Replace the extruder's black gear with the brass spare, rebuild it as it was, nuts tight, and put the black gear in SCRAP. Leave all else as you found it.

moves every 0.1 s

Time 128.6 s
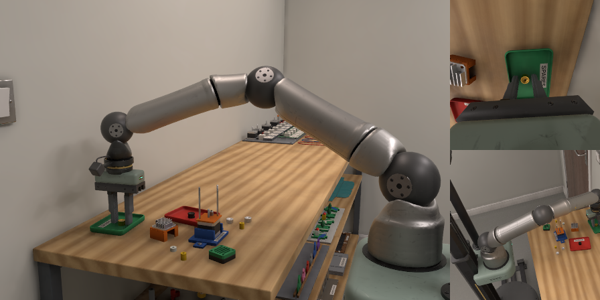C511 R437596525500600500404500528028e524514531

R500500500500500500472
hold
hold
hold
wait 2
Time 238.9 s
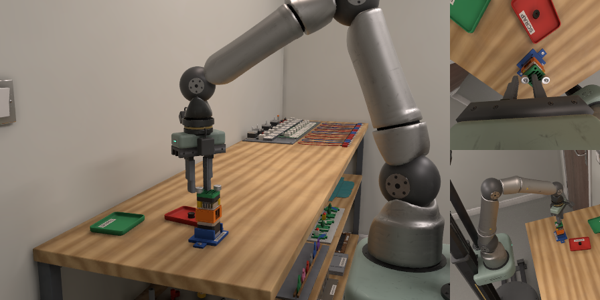C511 R486570504500600500581500559028e566469501

R500500500500446500500
R500500500500446500500
R500500500500446500500e501502513
R500500500500446500500
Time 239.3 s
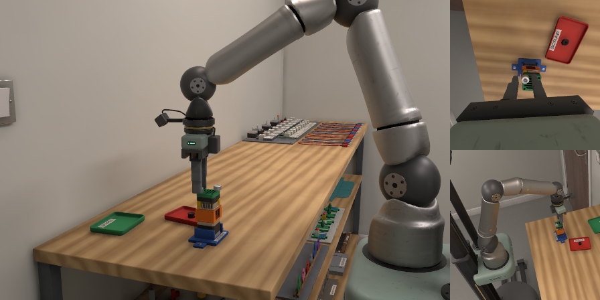C511 R486569504500600500511500599028e566469505

R500500501500445500500
R500500499500445500500
R500500500500446499500e501506518
R500500501500446500500
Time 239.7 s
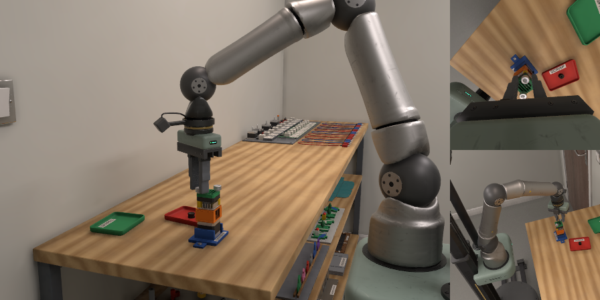C511 R486569504500600500433500574028e567471512

R500500500500446500500
R500500499500446500500
R500500500500446500500e500511525
R500500501500446500500
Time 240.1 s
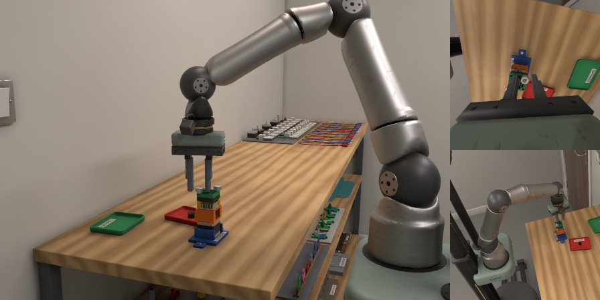C511 R486569504500600500400500500028e567475521

R500500500500445500500
R500500499500445500500
R500500500500446500500
R500500501500446500500e496521530
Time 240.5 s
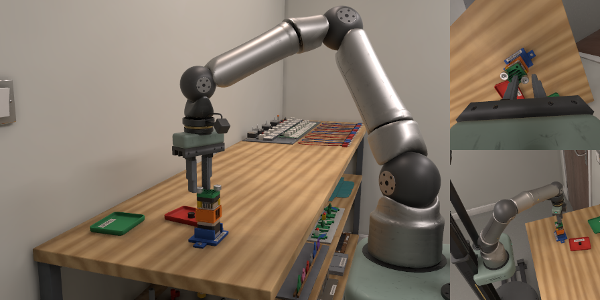C511 R486569504500600500433500426028e567482533

R500500500500446500500
R500501500500446500500
R500501500500446500500
R500500500500446500500
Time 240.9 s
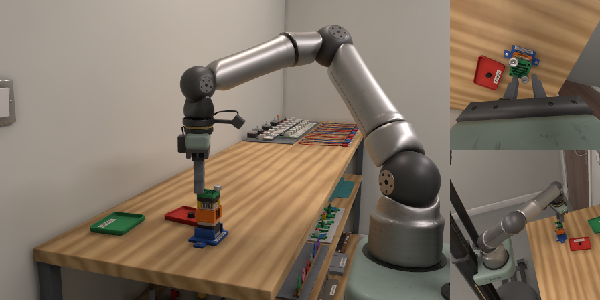C511 R486569504500600500510500401028e564492545

R500500500500458500500
R500500500500480499500
hold
hold
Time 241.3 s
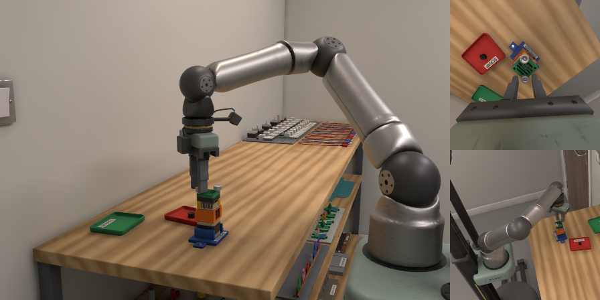C511 R486569504500600500547500412028e563497549

hold
R500500500500500500472
hold
hold
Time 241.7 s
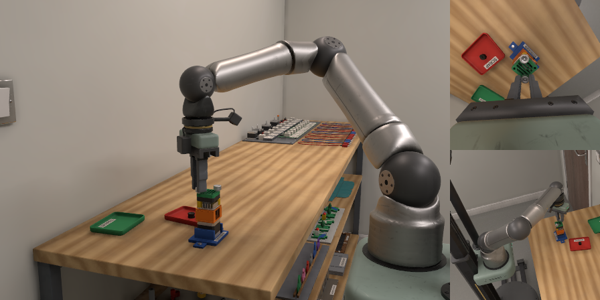C511 R486569504500600500547500412016e563497549

hold
R500501500500513500500
R500502500500535500500e504486488
R500503500500550500500
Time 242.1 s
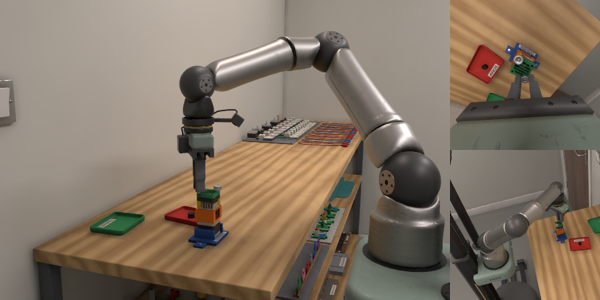C511 R486569504500600500514500401016e564494547

R500504500500554500500
R500505500501555500500
R500506500501555500500
R500507500500555500500e502482475
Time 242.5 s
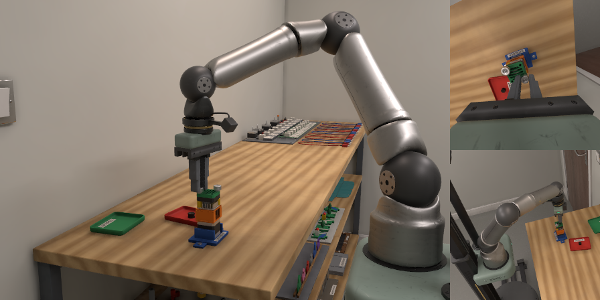C511 R486569504500600500436500423016e566483535

R500508500500555500500e501484476
R500508500500555500500e499485474
R500509500500555500500e499487474
R500509500500555500500e498489475
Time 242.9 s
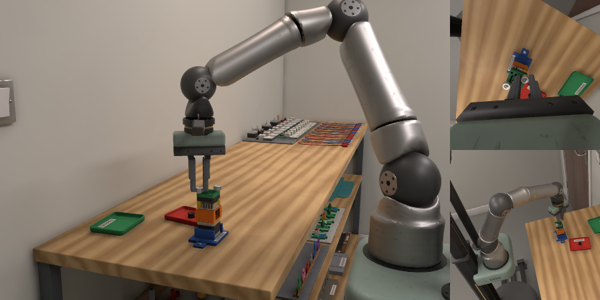C511 R486570504499600500400499497017e567476524

R500508500500555499500e497490477
R500508500500555499500e496492479
R500508500500555500500e497494481
R500508500500555500500
